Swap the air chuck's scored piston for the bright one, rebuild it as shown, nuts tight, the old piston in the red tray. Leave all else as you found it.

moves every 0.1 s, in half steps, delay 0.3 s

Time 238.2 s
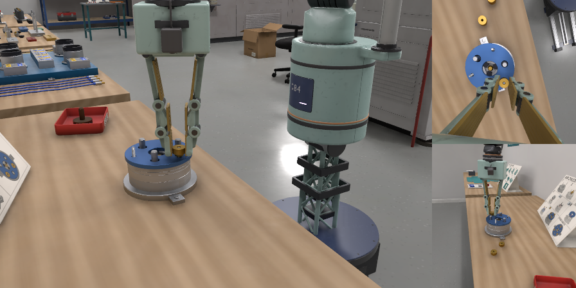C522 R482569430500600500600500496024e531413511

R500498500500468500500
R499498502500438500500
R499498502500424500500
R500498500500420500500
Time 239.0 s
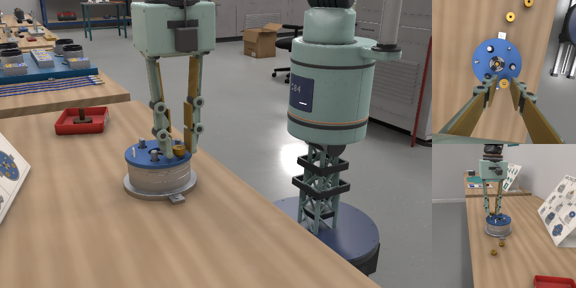C522 R482568430500600500585500553033e531413511

R500500500500422500500
R500500500500422500500
R500500500500422500500
R500500500500420500500
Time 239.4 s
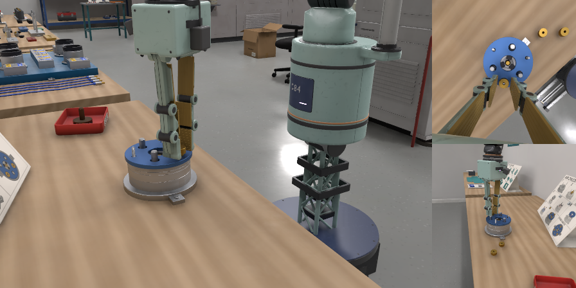C522 R482569430500600500540500592033e531413511

R500500500500422500500
R500500500500422500500
R500500500500422500500
R500500500500422500500
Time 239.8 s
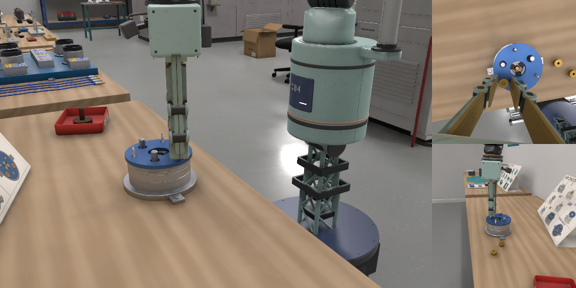C522 R482569430500600500480500598033e531413511

R500500500500422500500
R500500500500422500500
R500500500500422500500
R500500500500422500500
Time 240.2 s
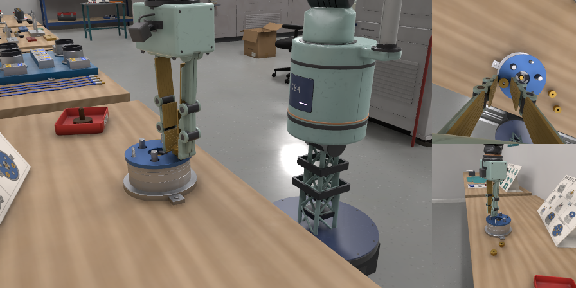C522 R482569430500600500433500574033e531413511

R500500500500422500500
R500500500500420500500
R500500500500420500500
R500500500500422500500
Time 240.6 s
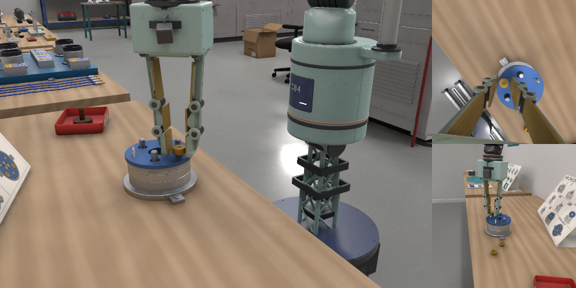C522 R482569430500600500401500516033e531413511

R500500500500422500500
R500500500500422500500
R500500500500422500500
R500500500500422500500
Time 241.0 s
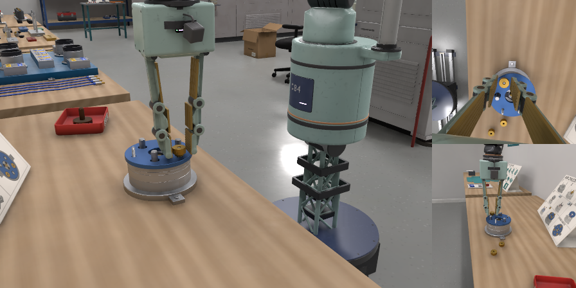C522 R482569430500600500407500463033e530413511

R500500500500422500500
R500500500498422499500
R500500500498422499500
R498498499499422502500
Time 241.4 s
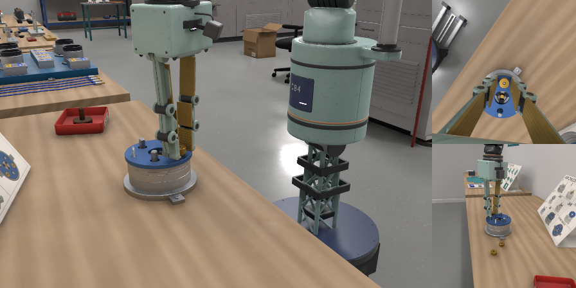C522 R482569430500600500451500413033e531413511

R500500500499422502500
R500500500500422500500
R500500500500424500483
R500500500500450500500
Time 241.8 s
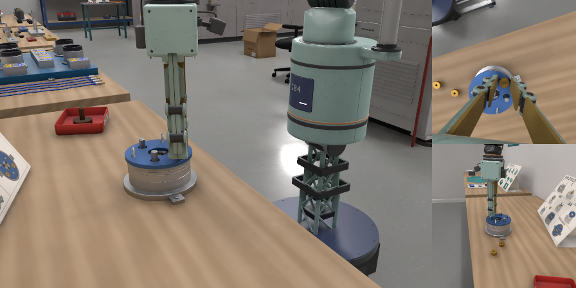C522 R482569430500600500510500401033e531413511

R500500500500480500500
hold
hold
hold
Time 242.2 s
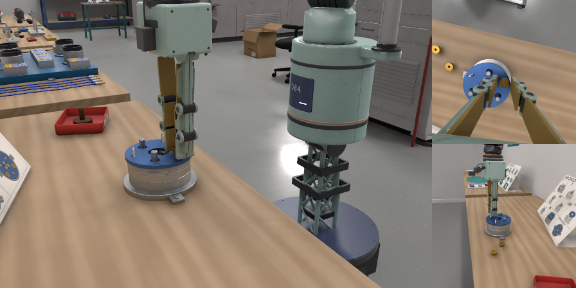C522 R482569430500600500552500415033e531413511

R500500500500502500492
hold
hold
R500500500500534500500
R500500500500566500500
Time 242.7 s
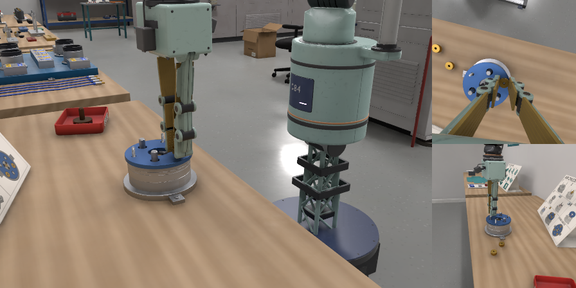C522 R482569430500600500553500415023e531413511

R500500500500578500500
R500500500500578500500
R500500500500578500500
R500500500501578498500
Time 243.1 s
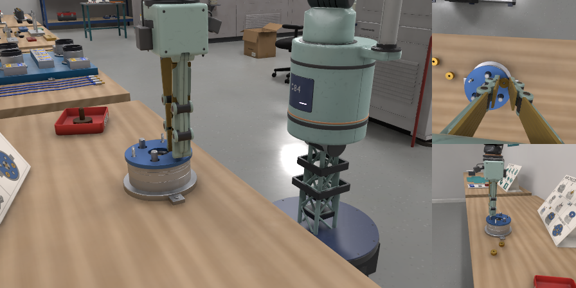C522 R482569430500600500530500405023e531413511

R500500500500578500500
R500500500500578500500
R500500500500578500500
R500500500500578500500
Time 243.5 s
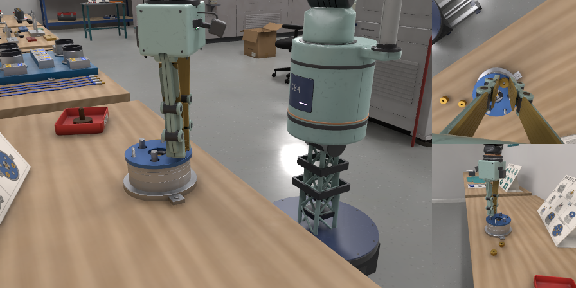C522 R482569430500600500477500403023e531413511

R500500500500578500500
R500500500501578498500
R500500500498580499500
R500500500500580500500
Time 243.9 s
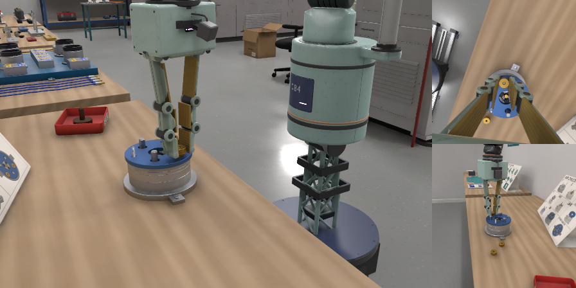C522 R482569430500600500426500433023e531413511

R500500500500578500500
R500500500501578498500
R500500500498578499500
R500500500500578500500
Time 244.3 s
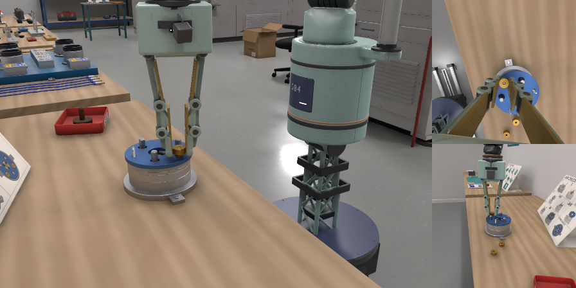C522 R482569430500600500400500496023e531413511

R500500500500578500500
R498500499500578500500
R498500499500578500500
R498500499500580500500
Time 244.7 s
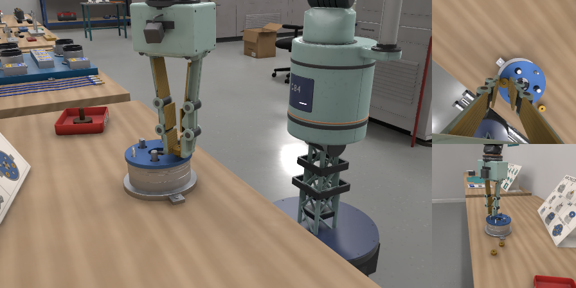C522 R482569430500600500415500553023e531413511

R500500500500580500500
R500500500500578500500
R498500499500578500500
R497500501500578500500
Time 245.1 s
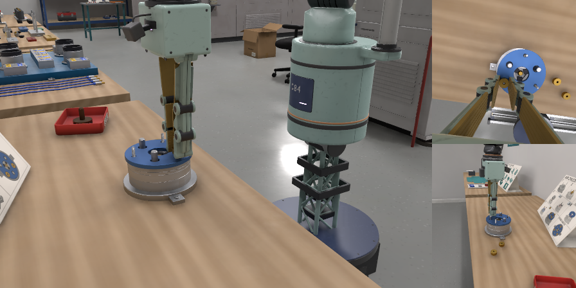C522 R482569430500600500454500589023e531413511

R499500502500578500500
R500500500500578500500
R500500500500578500500
R499500502500578500500
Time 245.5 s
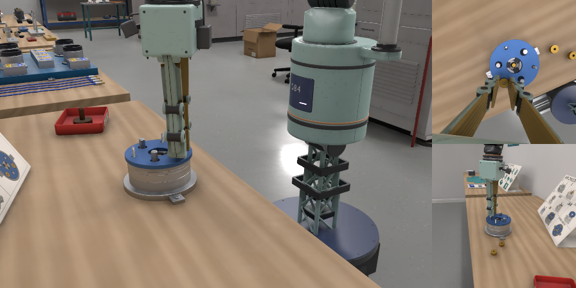C522 R482569430500600500513500599023e531413511

R499500502500578500500
R499500502500578500500
R499500502500580500500
R499500502500580500500
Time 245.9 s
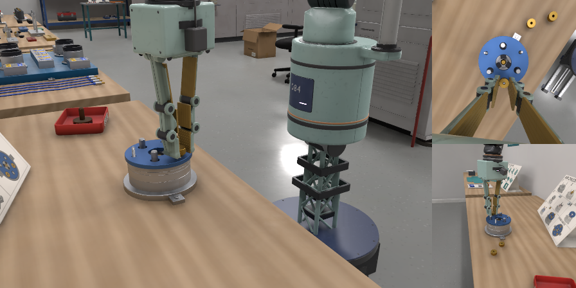C522 R482569430500600500573500569023e531413511

R499500502500574500510
R499500502500548500500
hold
hold
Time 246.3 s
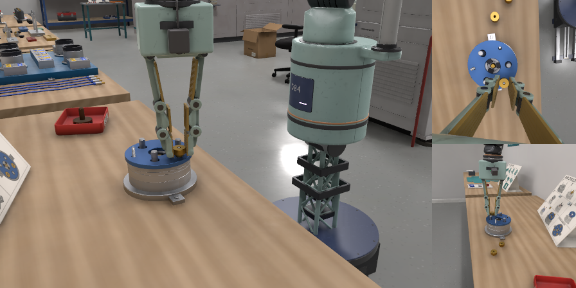C522 R482569430500600500598500522023e531413511

R501500498500494500500
R501500498500468500500
R500500500500438500500
R500500500500424500500
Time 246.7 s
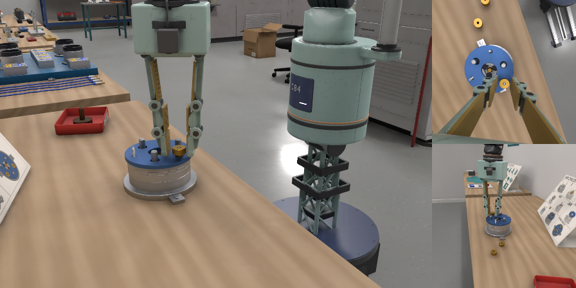C522 R482569430500600500600500493033e530413511

R500500500500422500500
R500500500500422500500
R500500500500420500500
R500500500500422500500
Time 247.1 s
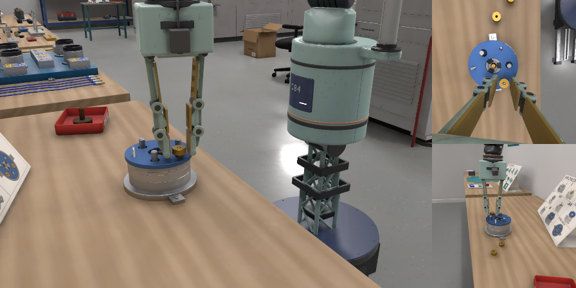C522 R482569430500600500595500532033e531413511

R500500500500422500500
R500500500500422500500
R500500500500422500500
R500500500500422500500
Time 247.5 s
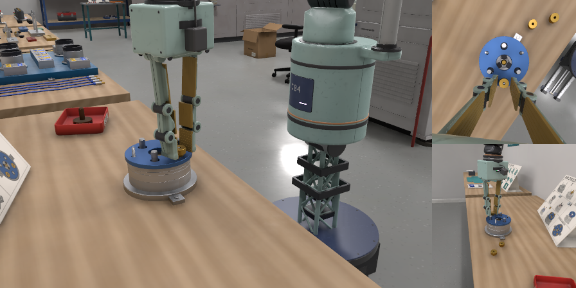C522 R482569430500600500559500580033e531413511

R500500500500422500500
R500500500500422500500
R500500500500422500500
R500500500500420500500
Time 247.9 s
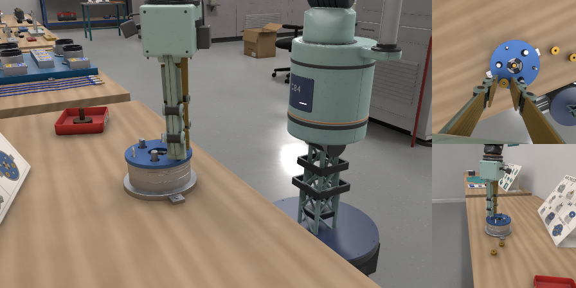C522 R482569430500600500503500600033e530413511

R500500500500420500500
R500500500500422500500
R500500500500422500500
R500500500500422500500
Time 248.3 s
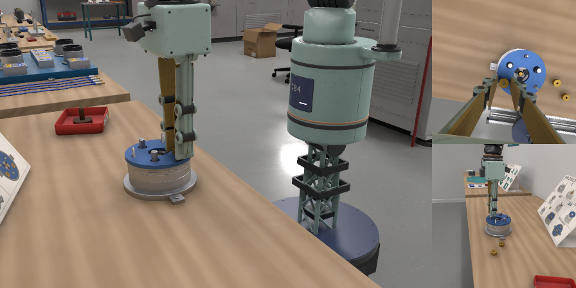C522 R482569430500600500445500583033e530413511

R500500500500422500500
R500500500500422500500
R500500500500422500500
R500500500500422500500
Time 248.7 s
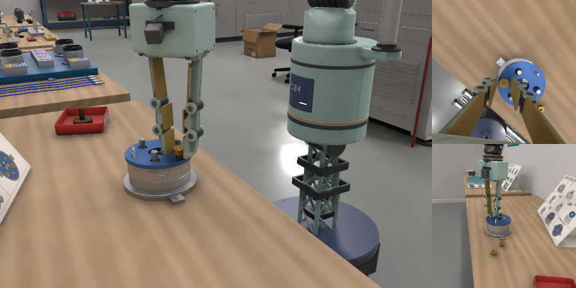C522 R482569430500600500410500544033e530413511

R500500500500422500500
R500500500498422499500
R500500500498422499500
R497500501499422502500
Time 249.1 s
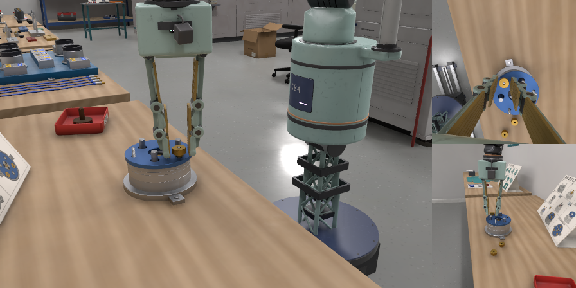C522 R482569430500600500403500478033e531413511

R500500500499422502500
R500500500500422500500
R500500500500422500500
R500500500500422500500
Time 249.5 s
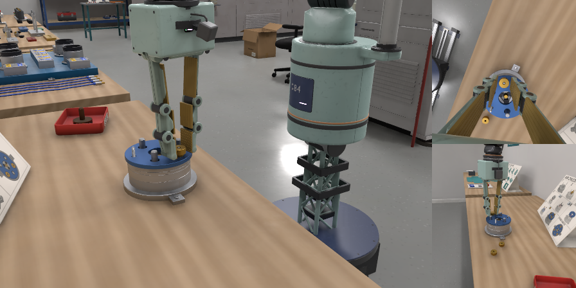C522 R482569430500600500433500426033e530413511

R500500500500422500500
R500500500500420500500
R500500500500420500500
R500498500500424500500
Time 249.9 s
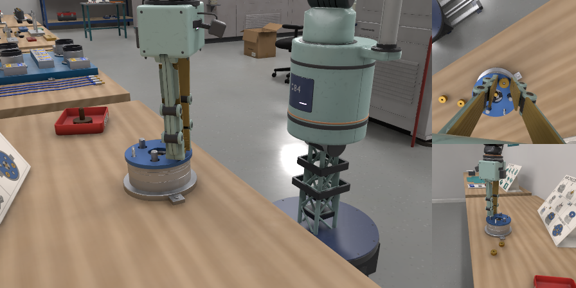C522 R482569430500600500487500401033e530413511

R500500500500450500500
R500500500500482500500
R500500500
R500500500500500500484
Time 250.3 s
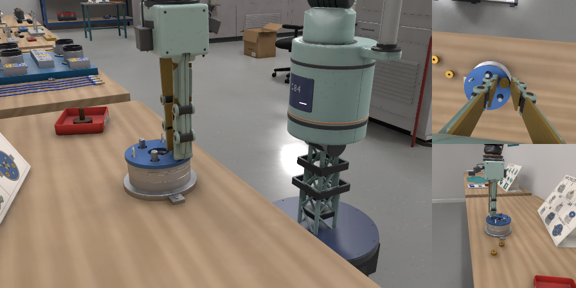C522 R482569430500600500546500411033e530413511

hold
hold
hold
hold
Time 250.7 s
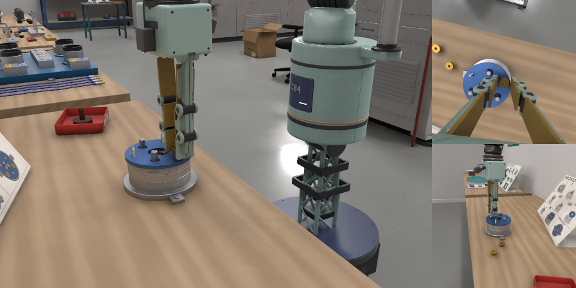C522 R482569430500600500554500416033e530413511

R500500500500502500492
hold
hold
R500500500500534500500
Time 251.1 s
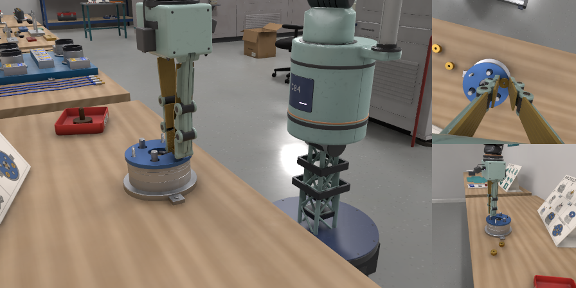C522 R482569430500600500553500415023e530413511

R500500500500566500500
R500500500500578500500
R500500500500578500500
R500500500500578500500
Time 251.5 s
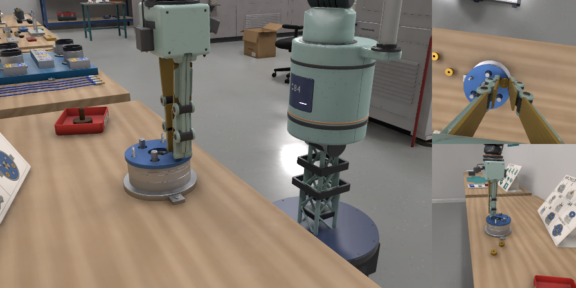C522 R482569430500600500537500407023e530413511

R500500500500580500500
R500500500500580500500
R500500500500578500500
R500500500500578500500
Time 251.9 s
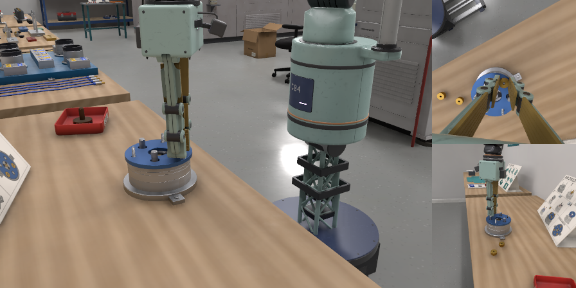C522 R482569430500600500485500401023e531413511

R500500500500578500500
R500500500500578500500
R500500500500578500500
R500500500500578500500
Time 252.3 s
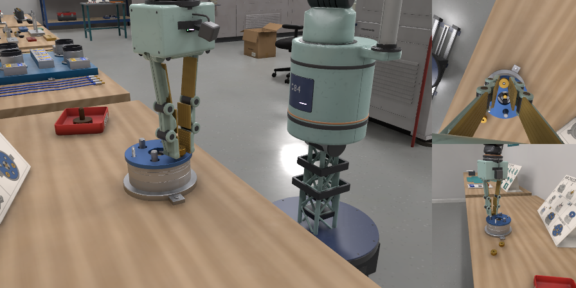C522 R482569430500600500431500428023e531413511

R500500500500578500500
R500500500500578500500
R500500500500578500500
R500500500500578500500
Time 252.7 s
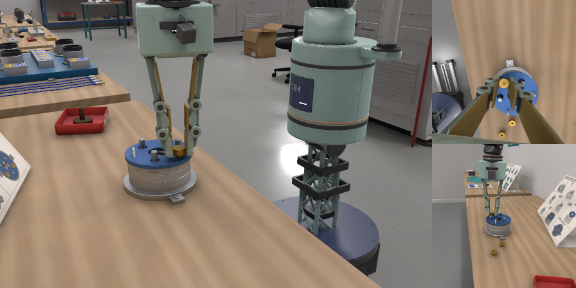C522 R482569430500600500402500480023e531413511

R500500500500578500500
R500500500500578500500
R500500500500578500500
R500500500500580500500
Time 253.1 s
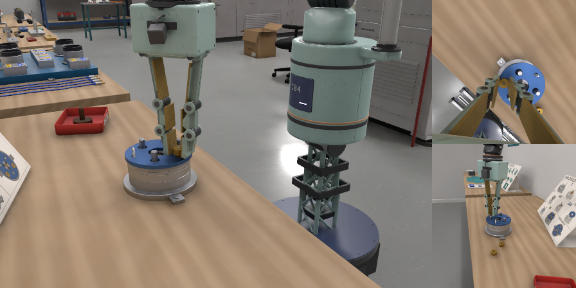C522 R482569430500600500411500546023e531413511

R500500500500578500500
R500500500498578499500
R500500500498578499500
R500500500500580500500
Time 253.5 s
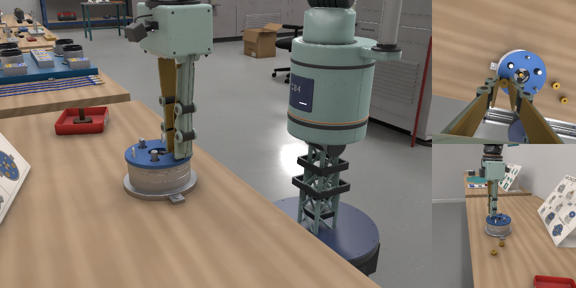C522 R482569430500600500447500585023e531413511

R500500500500580500500
R500500500500578500500
R500500500498578499500
R500500500498578499500
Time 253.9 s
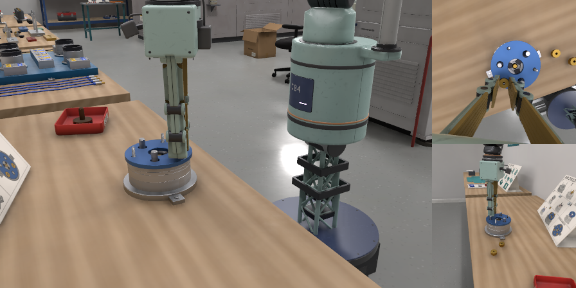C522 R482569430500600500513500599023e531413511

R500500500500578500500
R500500500500578500500
R500500500500580500500
R500500500500578500500
